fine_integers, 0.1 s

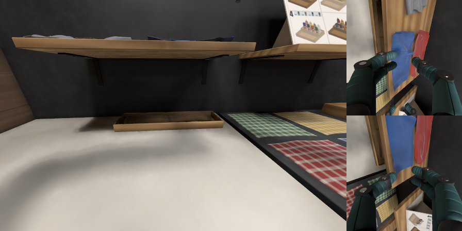R 523 -178 417, 73 2 -68, 68 1 73, 27, tips 0 -23 146, 12 22 147, -12 21 147. L 523 -11 419, 73 2 -68, 68 2 73, 27, tips 0 23 146, 12 -21 146, -12 -22 146. Base. Head -5 22. Camera 200 -8 251, 92 -8 -38, -9 -100 0
52350,-17804,41726,17242,17560,7683,2708,0,-2271,14588,1151,2177,14686,-1152,2117,14683,52306,-1116,41868,17142,17635,7668,2715,0,2286,14587,1152,-2110,14643,-1151,-2169,14641,0,0,0,-877,3856

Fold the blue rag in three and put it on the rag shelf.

52189,-17893,41722,17272,17590,7653,3625,0,-3021,14588,1152,2927,14686,-1151,2917,14683,52161,-1054,41868,17143,17638,7672,3751,0,3086,14487,1151,-2960,14643,-1152,-2969,14641,1,4,-1,-874,3858
